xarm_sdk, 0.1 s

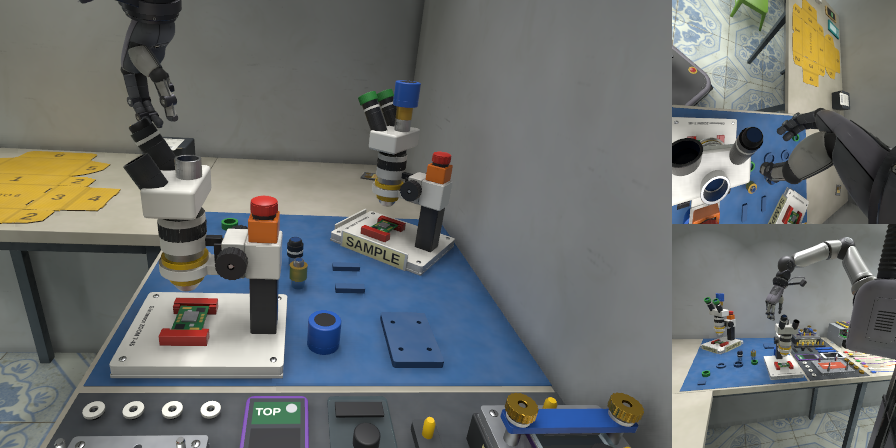R 421 -86 292, 6 -36 -93, 21 92 -34, 43, tips 12 12 104, 20 67 105, 6 68 105, -8 34 55. Base. Camera 63 -561 413, 79 46 -42, 53 -85 7
arm.set_servo_cartesian([421.5, -86.1, 292.3, -160.0, 7.4, 169.9])
arm.set_gripper_position(457)
arm.move_thumb(12.2, 11.6, 104.3)
arm.move_index(20.0, 67.2, 105.0)
arm.move_middle(5.6, 67.7, 105.0)
arm.move_ring(-8.1, 33.8, 55.2)
base.move(0.0, 0.0, 0.0)

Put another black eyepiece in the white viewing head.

arm.set_servo_cartesian([470.4, -97.4, 254.5, -166.9, 5.7, 151.2])
arm.move_thumb(12.3, 11.6, 104.3)
arm.move_index(20.0, 66.8, 105.0)
arm.move_middle(5.6, 67.2, 104.9)
arm.move_ring(-8.1, 33.8, 55.3)
base.move(0.2, 0.1, 0.0)
